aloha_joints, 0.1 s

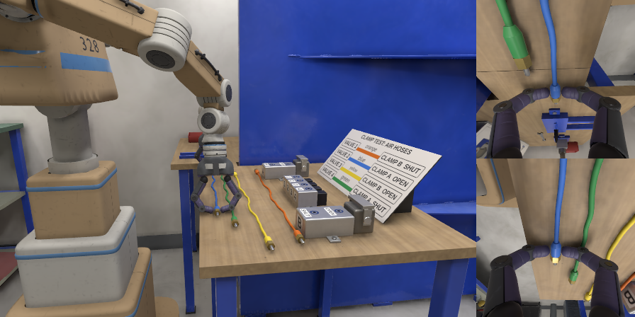R joints 74 -4 -120 55 -68 -4 155, 395 -157 738, 0 -21 -98, 100 -1 0, 16, tips 0 -17 129, 0 16 130. L joints 75 18 -120 69 -69 -14 147, 395 330 739, 0 34 -94, -100 0 0, 16, tips 0 17 129, 0 -16 130. Torso joints 527. Base. Camera 366 -885 1063, 11 96 -24, 99 -12 -1
[1.317, 0.313, -2.096, 1.199, -1.207, -0.240, 2.560, 0.13, 0.000, 0.017, 0.129, 0.000, -0.016, 0.130, 1.297, -0.077, -2.087, 0.966, -1.194, -0.071, 2.707, 0.13, 0.000, -0.017, 0.129, 0.000, 0.016, 0.130, 0.527, 0.000, 0.000, 0.000]

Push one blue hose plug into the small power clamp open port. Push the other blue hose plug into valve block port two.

[1.314, 0.310, -2.097, 1.194, -1.202, -0.239, 2.557, 0.14, 0.000, 0.017, 0.129, 0.000, -0.017, 0.131, 1.293, -0.073, -2.088, 0.960, -1.186, -0.067, 2.700, 0.14, 0.000, -0.017, 0.130, 0.000, 0.017, 0.130, 0.526, 0.000, 0.000, 0.000]
